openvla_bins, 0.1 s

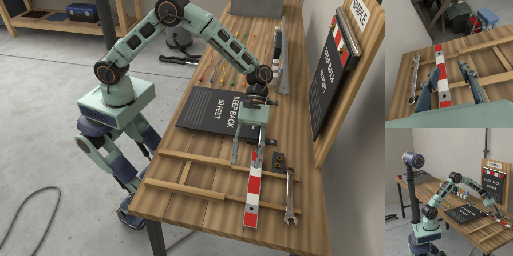R 173 103 861, -18 98 -9, -97 -16 19, 56. Base. Camera 750, -1 -74 -67

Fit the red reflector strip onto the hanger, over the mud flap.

128 128 128 128 128 128 104 139 129 128
